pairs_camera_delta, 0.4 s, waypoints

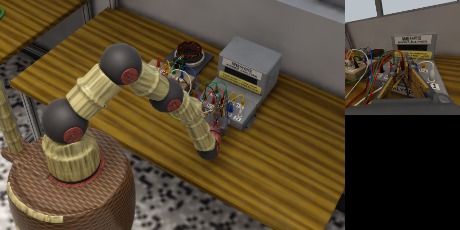R 208 -61 1992, 26 -69 67, 96 20 -17, 10. Base. Camera 1511, 1 -68 -73

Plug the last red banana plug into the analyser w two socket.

position x=+0 y=+2 z=+0 grip=-10 | base forward=+0 left=+0 turn_left=+0.0
